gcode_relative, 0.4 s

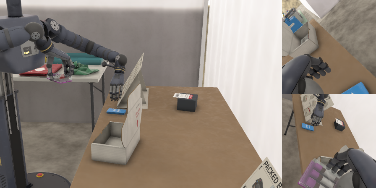R 461 -219 1143, -1 0 -100, 34 94 0, 53, tips 15 11 124, 21 79 125, 4 79 125, -13 79 121, -27 76 109. L 462 279 888, 1 -3 -100, -22 98 -3, 69, tips 15 -5 125, 21 -89 125, 4 -89 126, -12 -90 122, -27 -88 110. Base. Camera 1279 -1286 1516, -36 87 -33, 92 39 1

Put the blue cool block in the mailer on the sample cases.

T1 G91 G1 X0.0 Y0.0 Z0.0 A0.0 B0.0 C0.0 S38.6
T2 G91 G1 X-6.4 Y12.0 Z-17.1 A-0.2 B0.0 C-0.6 S69.4
